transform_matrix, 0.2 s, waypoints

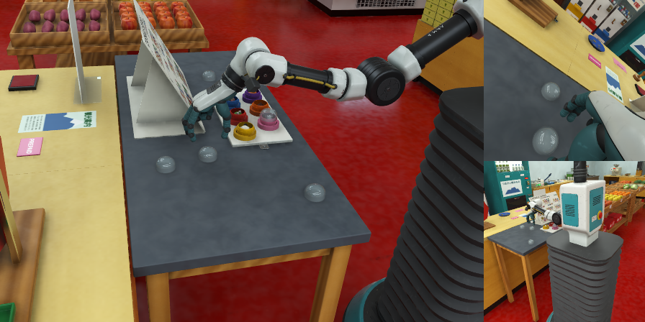R 692 -241 886, -1 0 -100, 99 -10 -1, 62, tips 15 8 124, 23 85 125, 6 85 126, -10 40 66, -21 39 59. Base. Camera 892 741 1463, -24 -80 -55, -97 25 5
matrix: 0.102 0.995 -0.006 0.692 0.995 -0.102 0.003 -0.241 0.002 -0.006 -1.000 0.886; gripper: 0.062; thumb: 0.015 0.008 0.124; index: 0.023 0.085 0.125; middle: 0.006 0.085 0.126; ring: -0.010 0.040 0.066; little: -0.021 0.039 0.059
base: 0.000 0.000 0.000

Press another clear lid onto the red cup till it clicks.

matrix: 0.115 0.993 0.003 0.695 0.993 -0.115 0.002 -0.239 0.002 0.002 -1.000 0.883; index: 0.023 0.086 0.125; middle: 0.007 0.085 0.126; ring: -0.010 0.040 0.065; little: -0.021 0.040 0.059
